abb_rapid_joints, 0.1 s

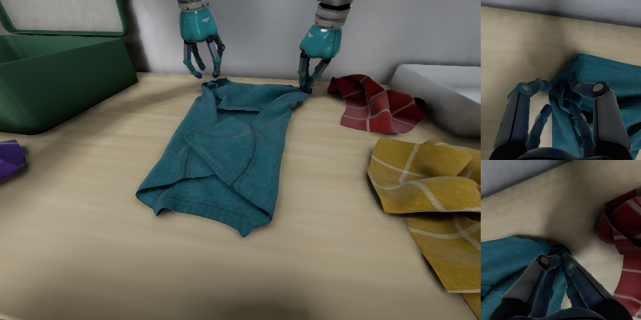R joints 84 25 -77 50 -98 71 19, 640 -124 830, 21 4 -98, -90 -39 -20, 0, tips 0 -1 123, 6 0 128, 0 10 129, -6 0 127. L joints 82 27 -68 51 -104 75 -3, 651 137 857, 24 -6 -97, 70 -69 21, 44, tips 0 28 123, 28 0 123, 0 -29 123, -28 0 123. Torso joints 384. Base. Head 5 42. Camera 161 7 982, 74 7 -67, 9 -100 0
T_ROB_R: MoveAbsJ [83.9,24.8,-77.2,50.0,-97.8,71.5,19.3], vmax, fine, tool0;
T_ROB_R: g_MoveTo 0.0;
T_ROB_R: Set_thumb [0.0,-0.9,122.7];
T_ROB_R: Set_index [5.9,0.0,127.7];
T_ROB_R: Set_middle [0.0,9.7,129.0];
T_ROB_R: Set_ring [-6.2,0.0,127.0];
T_ROB_L: MoveAbsJ [82.1,26.7,-67.9,51.4,-104.1,75.4,-3.1], vmax, fine, tool0;
T_ROB_L: g_MoveTo 43.8;
T_ROB_L: Set_thumb [0.0,28.3,123.4];
T_ROB_L: Set_index [28.1,0.0,123.4];
T_ROB_L: Set_middle [0.0,-28.8,122.9];
T_ROB_L: Set_ring [-28.1,0.0,123.4];
Set_torso [384.3];
Set_base [0.0,0.0,0.0];
Set_head [5.1,41.9];

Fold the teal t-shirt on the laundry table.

T_ROB_R: g_MoveTo 0.3;
T_ROB_R: Set_thumb [0.0,25.5,99.2];
T_ROB_R: Set_index [-42.7,0.0,82.9];
T_ROB_R: Set_middle [0.0,-43.7,82.0];
T_ROB_R: Set_ring [37.4,0.0,83.3];
T_ROB_L: MoveAbsJ [83.2,29.0,-67.5,55.0,-103.0,78.0,-2.2], vmax, fine, tool0;
T_ROB_L: g_MoveTo 38.2;
T_ROB_L: Set_thumb [0.0,26.0,122.9];
T_ROB_L: Set_index [24.7,0.0,122.4];
T_ROB_L: Set_middle [0.0,-25.4,122.4];
T_ROB_L: Set_ring [-24.6,0.0,122.5];
Set_base [0.1,0.0,0.0];
Set_head [5.0,41.8];
